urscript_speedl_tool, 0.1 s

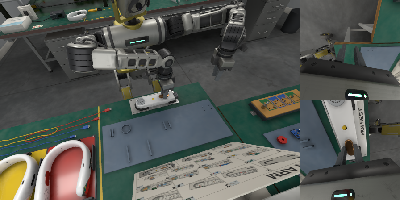R 38 526 467, 0 100 0, -26 0 97, 23. L 297 471 524, 0 100 0, 1 0 -100, 26. Base. Camera 1325, -5 77 63, 100 6 0

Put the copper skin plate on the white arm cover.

speedl(in_tool([0.000, 0.000, 0.012, 0.00, 0.00, 0.00]), a=5) # right
rq_move(217) # right
speedl(in_tool([0.000, 0.000, 0.000, 0.00, 0.00, 0.00]), a=5) # left
rq_move(196) # left
set_base([0.000, 0.000, 0.00])
